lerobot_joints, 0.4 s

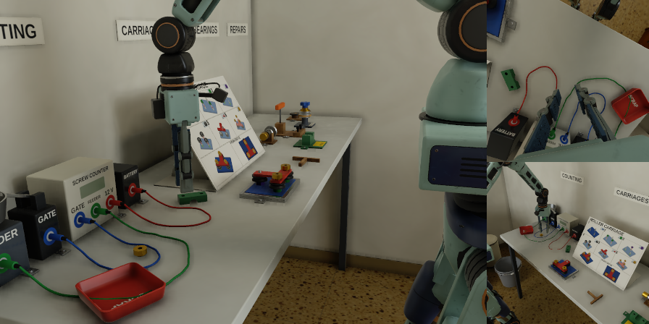R joints -5 42 1 99 -2 40 -32, 540 58 924, 0 0 -100, -64 77 0, 36. Torso joints 430. Base. Camera 117 825 1206, 34 -90 -28, -94 -35 -3
{"j1.pos": -5.4, "j2.pos": 41.5, "j3.pos": 1.5, "j4.pos": 98.9, "j5.pos": -1.7, "j6.pos": 39.7, "j7.pos": -31.9, "grip.pos": 26, "t1.pos": 430.4, "forward.pos": 0.0, "left.pos": 0.0, "turn_left.pos": 0.0}

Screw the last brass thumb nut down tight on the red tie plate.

{"j1.pos": -10.3, "j2.pos": 48.5, "j3.pos": 5.8, "j4.pos": 87.2, "j5.pos": -6.1, "j6.pos": 44.5, "j7.pos": -38.5, "grip.pos": 26, "t1.pos": 430.3, "forward.pos": 0.0, "left.pos": 0.0, "turn_left.pos": 0.0}
